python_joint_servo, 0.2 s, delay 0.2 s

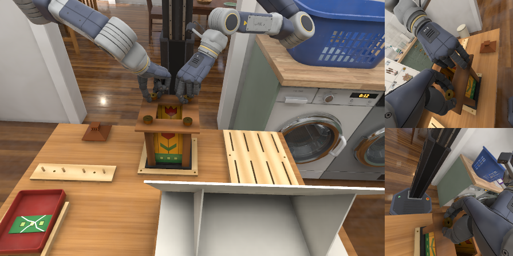R joints 26 67 -91 76 105 -87 -96, 393 -53 186, 0 -1 -100, -82 58 -1, 19, tips 13 29 124, 23 63 125, 6 63 124, -10 40 62, -21 39 56. L joints 56 50 -103 116 37 -63 18, 391 57 188, 0 1 -100, -70 71 1, 18, tips 17 -30 124, 24 -63 125, 6 -64 124, -9 -40 63, -21 -39 57. Torso joints 755. Base. Camera 973 46 577, -74 4 -67, 0 100 6
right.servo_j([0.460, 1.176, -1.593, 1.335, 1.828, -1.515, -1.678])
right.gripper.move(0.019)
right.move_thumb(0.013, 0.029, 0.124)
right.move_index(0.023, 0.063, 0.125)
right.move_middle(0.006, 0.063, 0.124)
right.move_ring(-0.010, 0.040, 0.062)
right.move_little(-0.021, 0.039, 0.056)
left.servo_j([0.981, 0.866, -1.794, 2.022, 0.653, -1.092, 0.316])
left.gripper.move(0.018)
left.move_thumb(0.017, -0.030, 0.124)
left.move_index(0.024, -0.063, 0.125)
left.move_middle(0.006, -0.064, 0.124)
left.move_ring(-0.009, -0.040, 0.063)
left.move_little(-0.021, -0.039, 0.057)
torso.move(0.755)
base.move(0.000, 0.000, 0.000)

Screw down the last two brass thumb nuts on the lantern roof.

right.servo_j([0.762, 1.096, -1.668, 1.649, 1.610, -1.120, -0.985])
right.gripper.move(0.004)
right.move_thumb(0.017, 0.049, 0.117)
right.move_index(0.022, 0.053, 0.122)
right.move_middle(0.006, 0.054, 0.121)
right.move_ring(-0.010, 0.040, 0.060)
right.move_little(-0.021, 0.039, 0.053)
left.servo_j([0.849, 1.104, -1.728, 1.752, 1.485, -1.001, -0.719])
left.gripper.move(0.003)
left.move_thumb(0.016, -0.048, 0.118)
left.move_index(0.023, -0.054, 0.123)
left.move_middle(0.006, -0.055, 0.121)
left.move_ring(-0.009, -0.040, 0.059)
left.move_little(-0.021, -0.039, 0.053)
